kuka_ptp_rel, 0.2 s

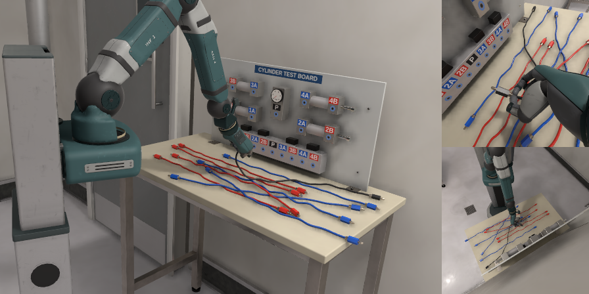R joints -17 37 122 -12 91, 566 188 931, 25 71 -66, 53 -67 -52, 0, tips 18 35 107, 20 51 108, 7 45 61. Torso joints 705. Base. Camera -114 -1030 1396, 42 85 -31, 90 -43 5

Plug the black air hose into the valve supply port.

PTP_REL {A1 0.43, A2 3.69, A3 -6.08, A4 5.30, A5 6.68}
SET_middle({middle_x 0.0, middle_y -0.1, middle_z 1.1})
